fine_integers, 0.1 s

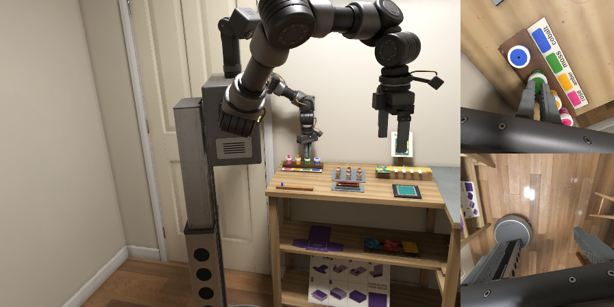R 440 -456 1334, 0 0 -100, 0 -100 0, 110. L 397 613 931, 0 0 -100, -87 -49 0, 9. Base. Camera 116 -1307 1611, -7 94 -32, 100 5 -8
43989,-45557,133431,31410,7,5,11000,39721,61268,93050,-27085,15898,-5,943,0,0,0

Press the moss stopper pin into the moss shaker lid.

43987,-45575,133421,31411,7,8,11000,39696,61221,92188,-27067,15886,-35,43,-7,1,-3
